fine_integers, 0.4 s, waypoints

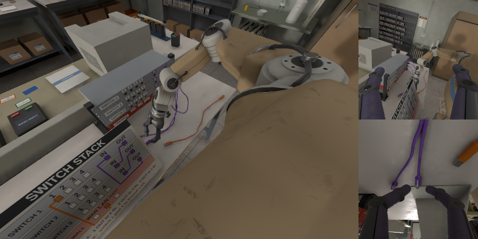R 352 -173 843, 6 50 -87, -99 13 0, 27, tips 0 -22 146, 0 22 147. L 318 180 1325, 20 -98 -7, -93 -21 30, 126, tips 0 75 146, 0 -74 147. Base. Head -50 56. Camera 63 -54 1413, 36 -43 -83, -77 -64 0
35211,-17335,84345,-17912,20306,4775,2733,0,-2216,14571,0,2177,14651,31828,18049,132503,15198,-8967,11025,12610,0,7457,14601,0,-7409,14652,0,0,0,-8727,9757

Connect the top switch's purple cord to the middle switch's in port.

35463,-16368,81362,-18040,20213,4932,2750,0,-2223,14570,0,2167,14645,31804,18072,132509,15196,-8975,11034,12610,0,7458,14601,0,-7410,14652,12,-3,4,-8725,9756
